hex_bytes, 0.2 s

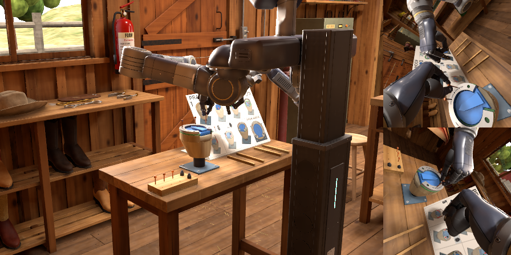R 156 381 1732, -9 99 10, -99 -10 4, 0, tips 21 44 80, 18 48 125, 7 44 74, -10 40 66, -22 39 60. L 54 371 1681, -8 99 15, -74 5 -67, 0, tips 16 -40 125, 16 -58 125, 7 -45 64, -10 -42 57, -21 -41 52. Base. Camera 1394, 0 25 97, 100 1 0

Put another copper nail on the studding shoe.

800800800800800800FFF80080080080080080080080080080080080080080080080E80983B7F4800804FFF800800800800800800800800800800800800800800800800800800
